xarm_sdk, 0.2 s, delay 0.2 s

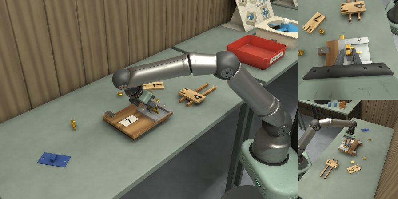R 531 -170 892, -52 -35 -78, -56 83 0, 25. Base. Camera 764 920 1641, -17 -82 -55, -98 21 0
arm.set_servo_cartesian([531.2, -169.9, 891.5, -179.8, -38.8, -146.2])
arm.set_gripper_position(193)
base.move(0.0, 0.0, 0.0)

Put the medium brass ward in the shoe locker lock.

arm.set_servo_cartesian([531.1, -169.9, 900.0, -179.7, -38.7, -146.2])
base.move(-0.1, 0.0, 0.0)
